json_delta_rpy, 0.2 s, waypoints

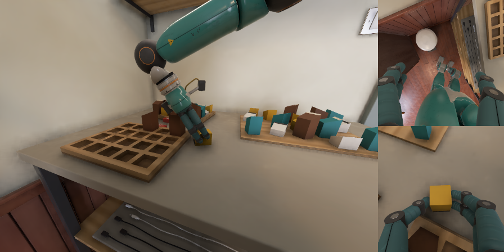R 480 -223 833, -19 -50 -84, -94 34 1, 35, tips 0 -27 145, 12 25 146, -12 25 147. L 300 220 1073, 1 0 -100, 38 -93 0, 126, tips 0 75 145, 12 -74 147, -12 -74 147. Base. Head -26 20. Camera 183 -41 981, 85 -41 -34, -44 -90 0

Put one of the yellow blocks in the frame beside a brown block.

{"right": {"position": {"x": -0.1, "y": 0.0, "z": 0.0}, "grip": 0.15, "thumb": {"thumb_x": 0.0, "thumb_y": 10.1, "thumb_z": -2.5}, "index": {"index_x": 0.0, "index_y": -6.9, "index_z": -2.0}, "middle": {"middle_x": 0.0, "middle_y": -8.0, "middle_z": -2.0}}, "left": {"position": {"x": 0.0, "y": 0.0, "z": 0.1}}, "base": {"forward": -0.1, "left": -0.1, "turn_left": 0.0}}
